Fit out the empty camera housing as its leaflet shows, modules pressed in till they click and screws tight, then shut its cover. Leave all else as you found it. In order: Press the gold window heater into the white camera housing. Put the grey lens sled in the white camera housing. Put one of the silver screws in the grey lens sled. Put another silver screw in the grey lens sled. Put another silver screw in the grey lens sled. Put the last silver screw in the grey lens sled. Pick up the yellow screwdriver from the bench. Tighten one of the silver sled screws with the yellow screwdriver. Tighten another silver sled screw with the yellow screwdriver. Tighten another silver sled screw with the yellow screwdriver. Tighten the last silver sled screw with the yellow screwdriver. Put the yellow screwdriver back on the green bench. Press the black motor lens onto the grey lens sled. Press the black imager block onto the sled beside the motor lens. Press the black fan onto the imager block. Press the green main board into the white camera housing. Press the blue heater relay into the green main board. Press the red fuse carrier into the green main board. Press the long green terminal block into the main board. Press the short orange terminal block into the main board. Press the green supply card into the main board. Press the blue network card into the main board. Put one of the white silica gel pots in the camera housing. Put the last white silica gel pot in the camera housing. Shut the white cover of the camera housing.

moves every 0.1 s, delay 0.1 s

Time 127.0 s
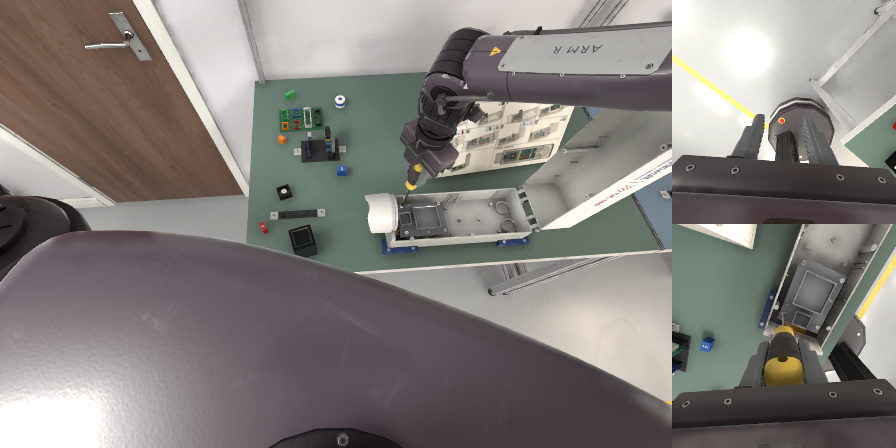C566 R545640340500600500560500420031e581531286 L378639293500600499577500564043e381528231 E520566

R502499498500446500500e498501501
R502499499500445500500e499503501
R502500498500445500500e498501501
R501499499500445501500e500500500
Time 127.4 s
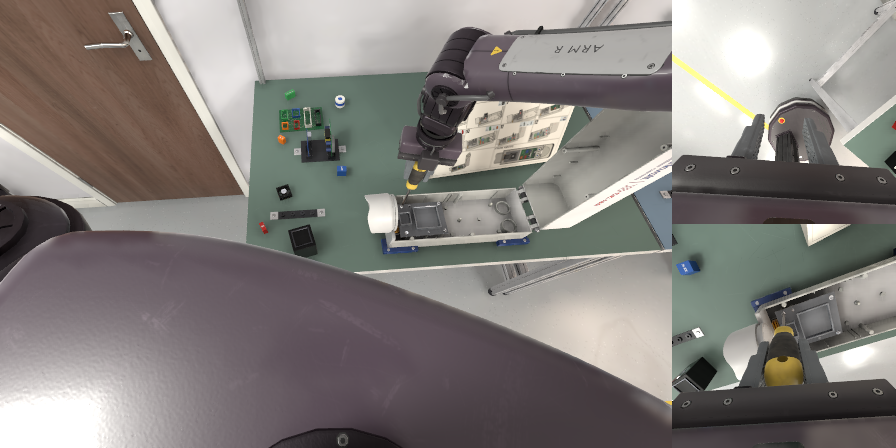C566 R545640340500600500600500493031e581531286 L378639293500600499577500564043e381528231 E520566

R501499499500446501500e500501500
R502499499500446500500e498501501
R502499499500445500500e499502501
R501499500500445500500e498501501
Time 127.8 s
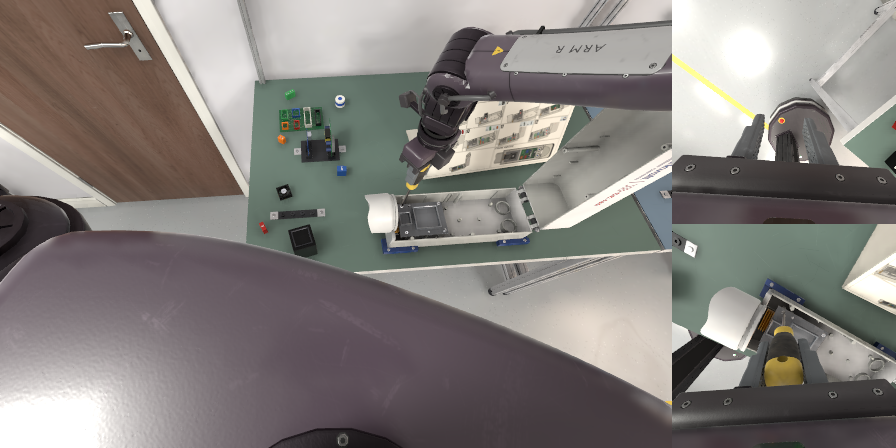C566 R546640340500600500572500570031e581531286 L378639293500600499577500564043e381528231 E520566

R501500499500450500500e498501501
R500503499500469500500
R500507499500493501500
R501506498500522500500
